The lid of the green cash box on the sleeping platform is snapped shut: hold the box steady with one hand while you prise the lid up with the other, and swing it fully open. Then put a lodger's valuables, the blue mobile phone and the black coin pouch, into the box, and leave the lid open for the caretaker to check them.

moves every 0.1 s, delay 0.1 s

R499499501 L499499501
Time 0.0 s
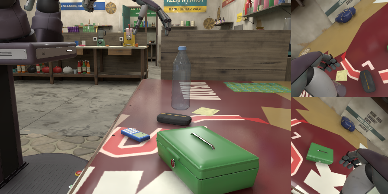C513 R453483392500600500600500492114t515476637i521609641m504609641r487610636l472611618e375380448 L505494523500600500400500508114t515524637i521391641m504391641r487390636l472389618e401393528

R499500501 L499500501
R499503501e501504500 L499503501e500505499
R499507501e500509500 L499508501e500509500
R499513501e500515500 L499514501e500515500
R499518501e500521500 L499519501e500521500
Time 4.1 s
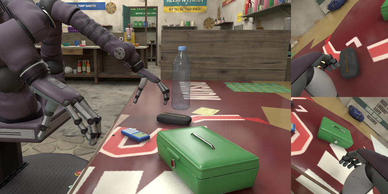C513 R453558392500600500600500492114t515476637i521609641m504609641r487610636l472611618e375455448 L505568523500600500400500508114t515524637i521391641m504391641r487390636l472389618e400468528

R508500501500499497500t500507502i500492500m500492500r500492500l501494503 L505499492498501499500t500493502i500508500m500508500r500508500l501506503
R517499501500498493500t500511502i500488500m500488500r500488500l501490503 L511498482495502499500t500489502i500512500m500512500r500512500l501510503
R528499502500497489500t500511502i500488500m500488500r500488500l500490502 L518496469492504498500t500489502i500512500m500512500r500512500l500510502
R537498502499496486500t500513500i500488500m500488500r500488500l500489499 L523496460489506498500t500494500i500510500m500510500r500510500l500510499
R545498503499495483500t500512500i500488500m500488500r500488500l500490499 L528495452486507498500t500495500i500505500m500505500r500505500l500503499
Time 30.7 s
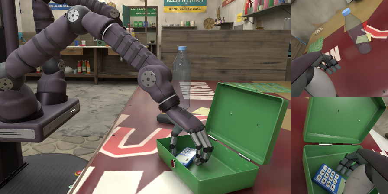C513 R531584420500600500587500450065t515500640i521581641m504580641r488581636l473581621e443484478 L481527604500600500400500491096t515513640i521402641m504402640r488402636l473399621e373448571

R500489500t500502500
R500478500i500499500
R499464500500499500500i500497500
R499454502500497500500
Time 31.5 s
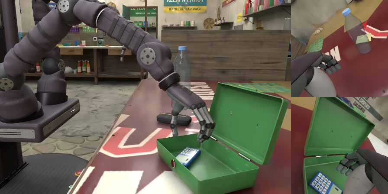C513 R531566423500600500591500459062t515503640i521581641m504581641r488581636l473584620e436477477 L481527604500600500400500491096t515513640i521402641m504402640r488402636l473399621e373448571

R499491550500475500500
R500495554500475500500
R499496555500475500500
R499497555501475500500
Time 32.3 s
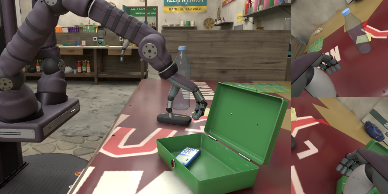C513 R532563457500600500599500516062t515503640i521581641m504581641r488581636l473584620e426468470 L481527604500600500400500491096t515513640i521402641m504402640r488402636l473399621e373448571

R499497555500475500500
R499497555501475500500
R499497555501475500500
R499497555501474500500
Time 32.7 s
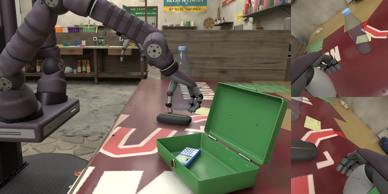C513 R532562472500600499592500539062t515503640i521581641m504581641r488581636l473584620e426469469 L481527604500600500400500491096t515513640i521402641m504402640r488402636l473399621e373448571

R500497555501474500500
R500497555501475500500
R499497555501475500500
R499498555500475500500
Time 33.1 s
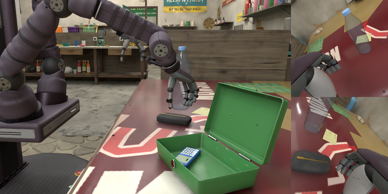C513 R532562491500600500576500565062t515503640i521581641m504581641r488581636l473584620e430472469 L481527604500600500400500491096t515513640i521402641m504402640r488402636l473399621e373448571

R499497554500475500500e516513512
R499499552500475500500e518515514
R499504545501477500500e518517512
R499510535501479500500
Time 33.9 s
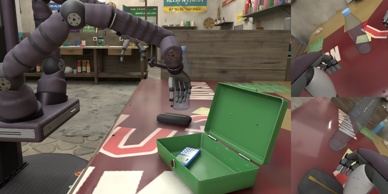C513 R532567513500600500542501591062t515503640i521581641m504581641r488581636l473584620e440481474 L481528604500600500400500491096t515513640i521402641m504402640r488402636l473399621e373448571

hold
hold
hold
R499502500t500494500i500506500m500506500r500506500l500506500
R499504500t500482500i500518500m500518500r500518500l500518500
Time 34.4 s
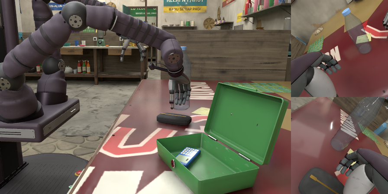C513 R532568513500600500542500591062t515503640i521581641m504581641r488581636l473584620e440482474 L481528604500600500400500491096t515513640i521402641m504402640r488402636l473399621e373448571

R499506499t500480500i500521500m500522500r500520500l500523499
R500507499r500515499l500514499
R500508499t500494499l500504500
R499509500m500501500l500499501
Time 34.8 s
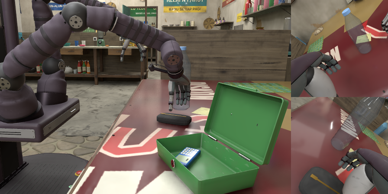C513 R532570513500600500542500591104t515483640i521602641m504602641r488602636l472607620e441482474 L481528604500600500400500491096t515513640i521402641m504402640r488402636l473399621e373448571

R499510500r500501500
R499510500
R499511500
R499512500
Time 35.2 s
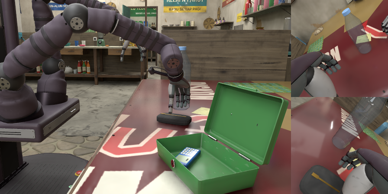C513 R532573513500600500542500591108t515481639i521603641m504604641r488604636l472606621e442484473 L481528604500600500400500491096t515513640i521402641m504402640r488402636l473399621e373448571

R499513500
R499514500
R500515500
R500515500
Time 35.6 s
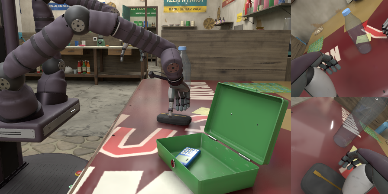C513 R532578513500600500542501591108t515480639i521603641m504604641r488604636l472606621e443486473 L481528604500600500400500491096t515513640i521402641m504402640r488402636l473399621e373448571

R500515500
R499513500
R499510500
hold
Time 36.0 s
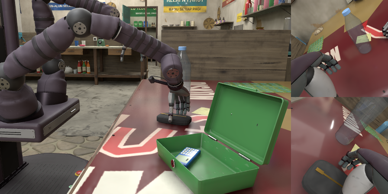C513 R532582513500600500542501591108t515480639i521603641m504604641r488604636l472606621e444487473 L481528604500600500400500491096t515513640i521402641m504402640r488402636l473399621e373448571

hold
hold
hold
Rt500512501i500489500m500488500r500488500l500489500
Rr500487500
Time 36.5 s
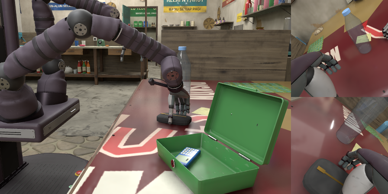C513 R532584513500600500542500591108t515480639i521603641m504604641r488604636l472606621e445488473 L481528604500600500400500491096t515513640i521402641m504402640r488402636l473399621e373448571

Rt500510500i500489500m500488500r500488500l500491499
Rt500508499i500489500m500489500r500489500l500491499
Rt500507500i500491500m500495500r500495500l500496500
Rt500507500i500495500m500495500r500495500l500496500
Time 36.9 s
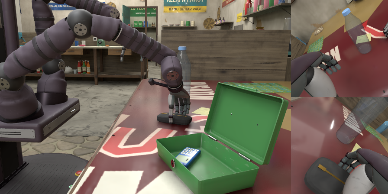C513 R532584513500600500542500591079t515494640i521589641m504588641r488588636l473591621e445488473 L481528604500600500400500491096t515513640i521402641m504402640r488402636l473399621e373448571

Ri500497500m500496500l500497500
hold
Rt500501500i500499499m500499499r500495500l500495500
Rt500505500i500497499m500498499r500494500l500495500
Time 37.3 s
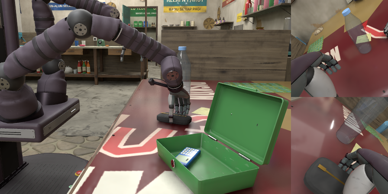C513 R532584513500600500542500591072t516497640i521584641m504584641r488584636l473586621e444488473 L481528604500600500400500491096t515513640i521402641m504402640r488402636l473399621e373448571

Rt500510500i500495499m500497499
Rt500512501i500494500
R499495500t499511500i500494500m500496500r500496500l500498500
R499489500t499510500i500494500m500496500r500495500l500498500
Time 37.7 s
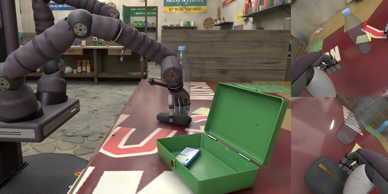C513 R532584513500600500542500591065t516502640i521581640m504582640r488581636l473581621e444488473 L481528604500600500400500491096t515513640i521402641m504402640r488402636l473399621e373448571

R499478500t499508500m500496500l500497500
R499468500500503500500t499505500i500496500r500495500l500497500
R499456497500507500500t499504500m500497500r500495500l500497500
R497447493500512500500t499504500i500498500
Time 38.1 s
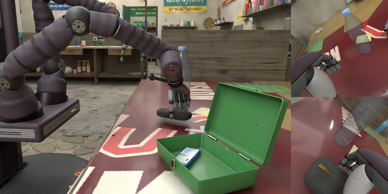C513 R532576513500600500544500590062t516502640i521579641m504580641r487577637l473577621e442484473 L481528604500600500400500491096t515513640i521402641m504402640r488402636l473399621e373448571

R494447481500516500500r500495499l500498500
R488458463500518500500t499504500
R484471447500520500500m500498500
R480483436500520500500l500499500
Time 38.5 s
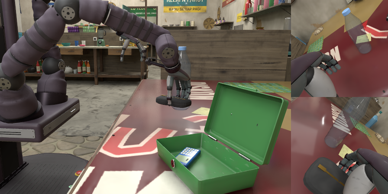C513 R530563507500600500557500582062t516501640i521579641m504579641r487576636l473576621e435476472 L481528604500600500400500491096t515513640i521402641m504402640r488402636l473399621e373448571

R479489432500520500500
R478492430500519500500r500496500
R479493430500519500500
R478493429500519500500
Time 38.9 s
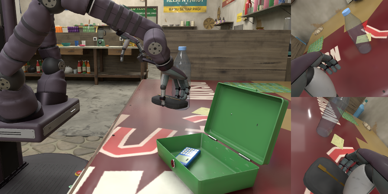C513 R523559483500600500575500566062t516502640i521579641m504579641r487575637l473575621e422467463 L481528604500600500400500491096t515513640i521402641m504402640r488402636l473399621e373448571

R478493429500519500500
R478493430500519500500
R481494429500519500500
R485494429500519500500
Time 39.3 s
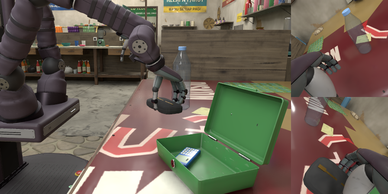C513 R517557464500600500586499552062t516502640i521579641m504579641r487575637l473575621e416464459 L481527604500600500400500491096t515513640i521402641m504402640r488402636l473399621e373448571

R496496430500520501500e496501492
R511499432499520501500e511509495
R525501435499520500500e525517497
R534504437499519500500e533524497
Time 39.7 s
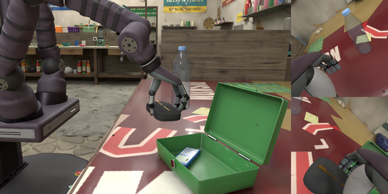C513 R517556442500600501595500532062t516502640i521579641m504579641r487575637l473575621e413463455 L481527604500600500400500491096t515513640i521402641m504402640r488402636l473399621e373448571

R538504439499519500500
R540505440500519500500
R541504441499519499500
R541505441499519499500
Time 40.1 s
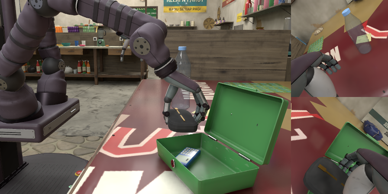C513 R528558423499600501599501512062t516502640i521579641m504579641r487575637l473575621e424472454 L481527604500600500400500491096t515513640i521402641m504402640r488402636l473399621e373448571

R539505445499518499500
R535506450500517499500
R528509460500514499500
R519513471499512499500
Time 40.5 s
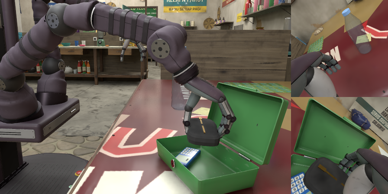C513 R541560404499600501600501491062t516502640i521579641m504579641r487575637l473575621e439490450 L481527604500600500400500491096t515513640i521402641m504402640r488402636l473399621e373448571

R512513483499509499500
hold
hold
hold
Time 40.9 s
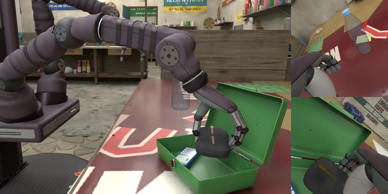C513 R544564400500600500599500483062t516502640i521579641m504579641r487575637l473575621e442496450 L481527604500600500400500491096t515513640i521402641m504402640r488402636l473399621e373448571

hold
hold
R499508501
R499517501
R499528501
